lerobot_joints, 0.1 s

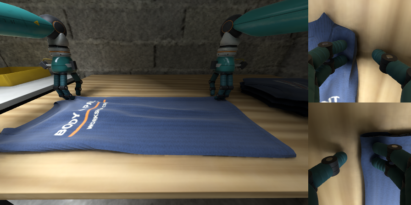R joints 86 50 -62 63 83 -91 -151, 598 -263 25, -9 0 -100, -100 -1 9, 34, tips 0 -26 145, 12 25 146, -12 25 147. L joints 81 55 -55 59 -100 93 20, 598 344 24, -9 1 -100, 100 0 -9, 34, tips 0 26 145, 12 -25 147, -12 -25 147. Torso joints 434. Base. Head 0 28. Camera 194 0 199, 88 0 -47, 0 -100 0
{"right_j1.pos": 86.1, "right_j2.pos": 50.2, "right_j3.pos": -61.9, "right_j4.pos": 62.6, "right_j5.pos": 83.2, "right_j6.pos": -90.9, "right_j7.pos": -151.0, "right_grip.pos": 27, "right_thumb_x.pos": 0.0, "right_thumb_y.pos": -26.1, "right_thumb_z.pos": 145.2, "right_index_x.pos": 11.5, "right_index_y.pos": 25.3, "right_index_z.pos": 146.4, "right_middle_x.pos": -11.5, "right_middle_y.pos": 24.7, "right_middle_z.pos": 146.6, "left_j1.pos": 81.5, "left_j2.pos": 54.9, "left_j3.pos": -55.2, "left_j4.pos": 58.8, "left_j5.pos": -100.3, "left_j6.pos": 92.5, "left_j7.pos": 19.6, "left_grip.pos": 27, "left_thumb_x.pos": 0.0, "left_thumb_y.pos": 26.0, "left_thumb_z.pos": 145.5, "left_index_x.pos": 11.5, "left_index_y.pos": -25.0, "left_index_z.pos": 146.9, "left_middle_x.pos": -11.5, "left_middle_y.pos": -25.1, "left_middle_z.pos": 147.0, "t1.pos": 434.4, "forward.pos": 0.0, "left.pos": 0.0, "turn_left.pos": 0.0, "pan.pos": 0.1, "tilt.pos": 28.0}

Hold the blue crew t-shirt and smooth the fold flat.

{"right_j1.pos": 86.4, "right_j2.pos": 50.4, "right_j3.pos": -62.6, "right_j4.pos": 62.8, "right_j5.pos": 82.9, "right_j6.pos": -89.2, "right_j7.pos": -150.9, "right_grip.pos": 27, "right_thumb_x.pos": 0.0, "right_thumb_y.pos": -26.4, "right_thumb_z.pos": 145.1, "right_index_x.pos": 11.5, "right_index_y.pos": 26.0, "right_index_z.pos": 146.4, "right_middle_x.pos": -11.5, "right_middle_y.pos": 24.5, "right_middle_z.pos": 146.6, "left_j1.pos": 81.6, "left_j2.pos": 54.6, "left_j3.pos": -55.1, "left_j4.pos": 58.2, "left_j5.pos": -100.8, "left_j6.pos": 91.4, "left_j7.pos": 19.3, "left_grip.pos": 27, "left_thumb_x.pos": 0.0, "left_thumb_y.pos": 26.4, "left_thumb_z.pos": 145.3, "left_index_x.pos": 11.5, "left_index_y.pos": -25.3, "left_index_z.pos": 147.0, "left_middle_x.pos": -11.5, "left_middle_y.pos": -25.2, "left_middle_z.pos": 147.1, "t1.pos": 434.4, "forward.pos": -0.2, "left.pos": -0.1, "turn_left.pos": 0.0, "pan.pos": 0.1, "tilt.pos": 28.0}
